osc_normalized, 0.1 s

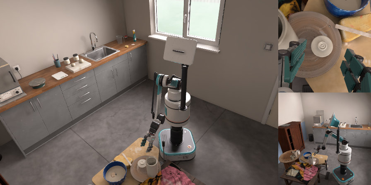R 406 552 207, 43 27 -86, 53 -85 0, 80. Camera 365 1824 1722, 3 -83 -56, -100 2 -9

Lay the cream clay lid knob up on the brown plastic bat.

[-0.039, -0.030, 0.107, 0.000, 0.000, 0.000, -0.33]
